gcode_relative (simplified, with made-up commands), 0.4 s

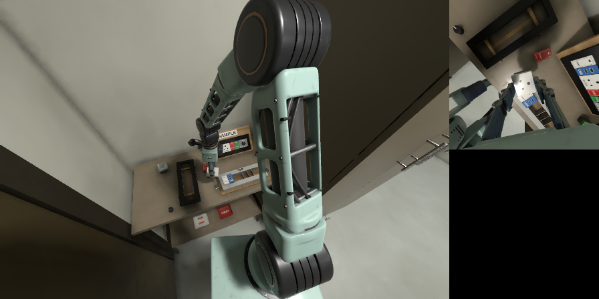R 410 162 113, 0 0 -100, 100 -9 0, 49. Base. Camera -2 130 725, 66 -4 -75, -7 -100 0

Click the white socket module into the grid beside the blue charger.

G91 G1 X-0.1 Y-78.6 Z-1.4 A-0.1 B-0.2 C15.4 S39.5
